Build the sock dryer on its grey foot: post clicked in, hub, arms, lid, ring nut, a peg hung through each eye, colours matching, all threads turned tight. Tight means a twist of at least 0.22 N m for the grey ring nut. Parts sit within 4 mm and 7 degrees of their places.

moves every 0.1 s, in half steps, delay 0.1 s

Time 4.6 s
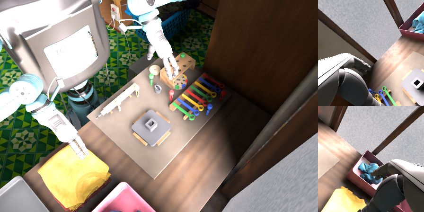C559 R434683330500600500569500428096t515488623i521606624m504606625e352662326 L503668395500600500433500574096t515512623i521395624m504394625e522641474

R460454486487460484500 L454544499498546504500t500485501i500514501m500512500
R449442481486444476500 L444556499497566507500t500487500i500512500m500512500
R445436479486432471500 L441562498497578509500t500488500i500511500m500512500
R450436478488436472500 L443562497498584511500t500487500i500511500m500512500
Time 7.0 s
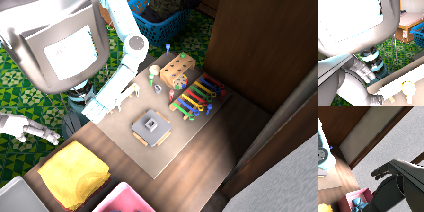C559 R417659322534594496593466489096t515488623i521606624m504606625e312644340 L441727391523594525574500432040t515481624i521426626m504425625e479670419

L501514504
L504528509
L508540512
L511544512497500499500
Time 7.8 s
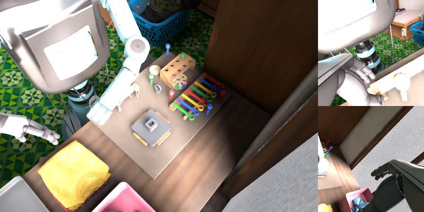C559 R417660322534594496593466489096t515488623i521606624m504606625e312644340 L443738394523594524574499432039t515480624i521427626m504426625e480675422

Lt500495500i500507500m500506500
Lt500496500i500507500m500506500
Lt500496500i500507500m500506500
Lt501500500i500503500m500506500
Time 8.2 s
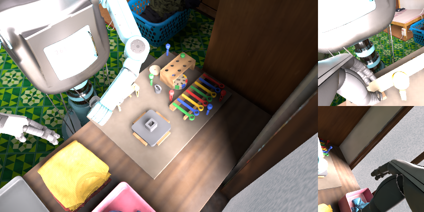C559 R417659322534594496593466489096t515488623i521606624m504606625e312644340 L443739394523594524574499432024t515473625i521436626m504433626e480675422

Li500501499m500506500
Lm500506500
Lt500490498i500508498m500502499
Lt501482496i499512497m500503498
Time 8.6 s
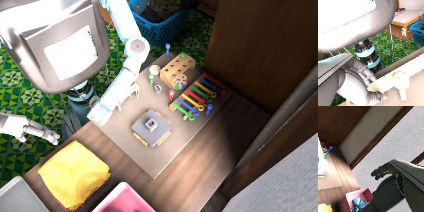C559 R417660322534594496593466489096t515488623i521606624m504606625e312644340 L443738394523594524574499432022t515475625i521438626m504439626e480675422

Lt501476493i499515496m500504497
Li499514495m500505497
Li499515495m500507497
L500498500i499516494
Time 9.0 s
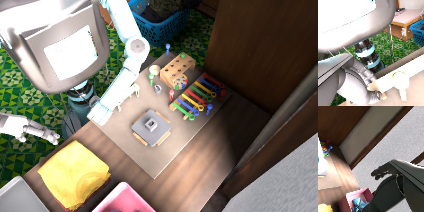C559 R417660322534594496593466489096t515488623i521606624m504606625e312644340 L443738394523594524574499432019t515472625i521439626m504438626e480675422

L500488500t503478493
L500472500498498501500
L503446501492490506500e541474511
L507420503486482512500e568464527
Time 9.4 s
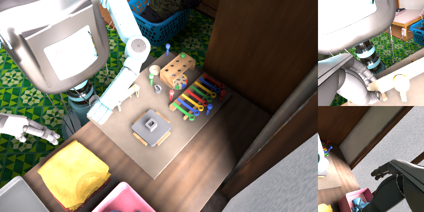C559 R417660322534594496593466489096t515488623i521606624m504606625e312644340 L443736394523594524574499433019t514472625i521439626m504438625e481674422

L514400503475470517500
L518390502466462521500
L523390502458458521500
L524400501455456518500
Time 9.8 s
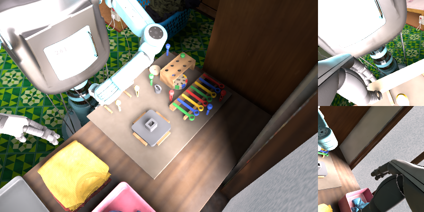C559 R417660322534594496593466489096t515488623i521606624m504606625e312644340 L445716394509599509586497449019t515472625i521439626m504439625e499667432

L526410495454454514500e567472590
L527418489453456509500e554472584
L528424481453456505500
L529432476452456501500
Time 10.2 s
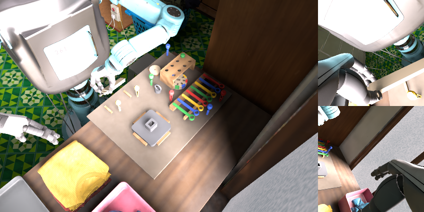C559 R417659322534594496593466489096t515488623i521606624m504606625e312644340 L450696391502597476598494482019t515472625i521439626m504439625e514661451

L533438466452456496500
L535446459453456491500
L541454453453454488500
L548462449455454482500
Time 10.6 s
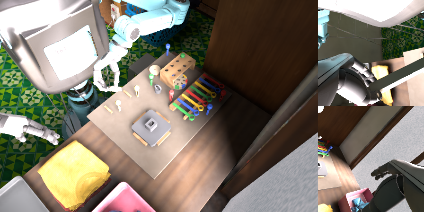C559 R417660322534594496593466489096t515488623i521606624m504606625e312644340 L458682383518583446598490517019t515472625i521439626m504439625e519657462

L557472445457456478500
L568484447459456474500
L584502461462456472500
L593518477467460472500
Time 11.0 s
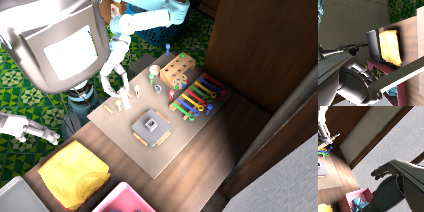C559 R417660322534594496593466489096t515488623i521606624m504606625e312644340 L471675372548558434585488551019t515472625i521439626m504439625e518659463

L579536496476468475500t502478493m501505498
L555546507485478481500
L529544507492488488500
L511534502
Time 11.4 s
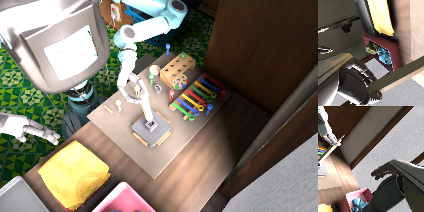C559 R417659322534594496593466489096t515488623i521606624m504606625e312644340 L488680370571536439568486572019t515472625i521439626m504438625e517669469

L501520502
L500508500
hold
hold
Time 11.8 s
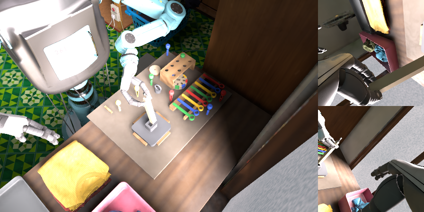C559 R417659322534594496593466489096t515488623i521606624m504606625e312644340 L489684370573534440567486573019t515472625i521439626m505438625e516672471

L499504496501498502500
L499508491502498506500
L500506493
L501502497
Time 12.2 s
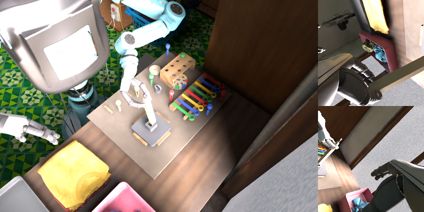C559 R417660322534594496593466489096t515488623i521606624m504606625e312644340 L489685369573535441566487574019t515472625i521439626m505438625e515673470

hold
hold
L500502500499500503500
L501502502
L501502502499500503500
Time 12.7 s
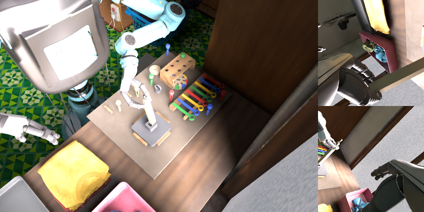C559 R417660322534594496593466489096t515488623i521606624m504606625e312644340 L489685369572536441567488574019t514472625i521439626m505438625e515673470

hold
hold
L500504500499498503500
L499504503498498504500
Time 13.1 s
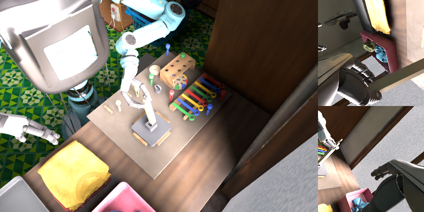C559 R417660322534594496593466489096t515488623i521606624m504606625e312644340 L489685369572537441567489574019t514472625i521439626m505438626e515673470

hold
Lt505479494i500517494
hold
hold
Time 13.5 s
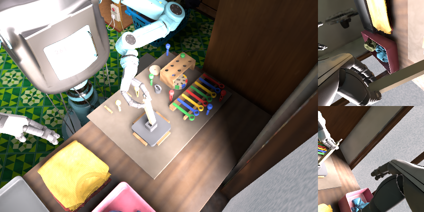C559 R417659322534594496593466489096t515488623i521606624m504606625e312644340 L489685370572537441566491574019t513472625i521440626m505438626e515674471

L502504499501500504500
L503506498
L499508496501500504500
L497510495
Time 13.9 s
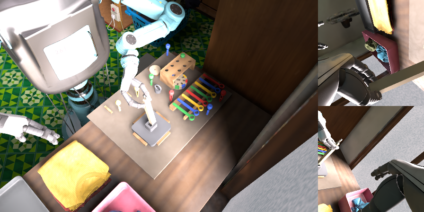C559 R417659322534594496593466489096t515488623i521606624m504606625e312644340 L489685369571538441566492574019t514473625i522440626m505438626e515674471

L496512493t506478493
L497512495
L507512507496500505500
L519512518491500511500t508478494
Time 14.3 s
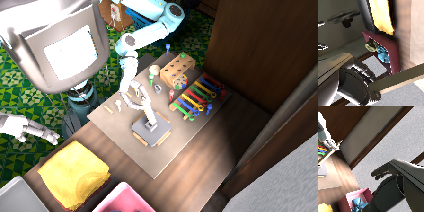C559 R417659322534594496593466489096t515488623i521606624m504606625e312644340 L488686368570538440567493574019t512473625i522441626m505437626e515675469

L527512526488500515500
L527516526490500514500
L518522517495498511500t510478493
L510526508499498506500
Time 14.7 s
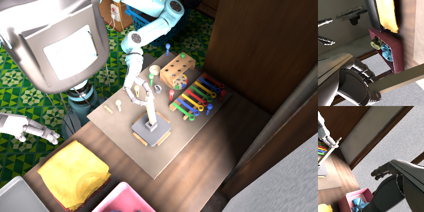C559 R417659322534594496593466489096t515488623i521606624m504606625e312644340 L492685372567538436567505574019t512473625i522441626m505438626e515676480

Lt505478493i498514494m500508497
hold
hold
hold
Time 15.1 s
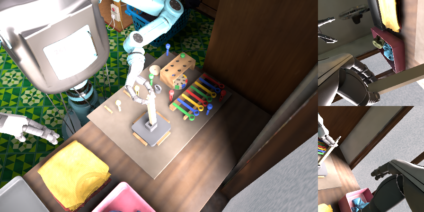C559 R417659322534594496593466489096t515488623i521606624m504606625e312644340 L492686373567537436567508574018t509472624i521441625m504438625e515677482

L504512499
L504502499
L503494498
L499488496504498499500
